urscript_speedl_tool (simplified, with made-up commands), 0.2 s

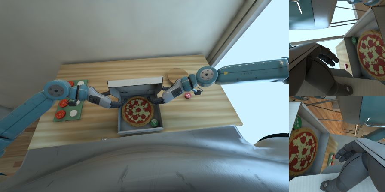R 58 433 247, -59 65 48, -64 -1 -77, 67, tips 18 7 125, 21 89 125, 4 89 125. L -130 433 228, 48 65 59, -78 1 62, 66, tips 17 -7 125, 21 -89 125, 4 -89 125. Base. Camera 1416, 0 88 48, 100 0 0

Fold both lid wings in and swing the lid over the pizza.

right: speedl(in_tool([0.107, 0.052, -0.017, -0.43, 0.02, -0.60]), a=5)
right: rq_move(118)
right: set_thumb([-0.008, -0.001, 0.000])
right: set_index([0.000, 0.000, 0.000])
right: set_middle([0.000, 0.000, 0.000])
left: speedl(in_tool([0.107, -0.053, -0.017, 0.40, 0.02, 0.61]), a=5)
left: rq_move(118)
left: set_thumb([-0.004, 0.005, 0.000])
left: set_index([0.000, 0.000, 0.000])
left: set_middle([0.000, 0.000, 0.000])
set_base([0.000, 0.000, 0.00])
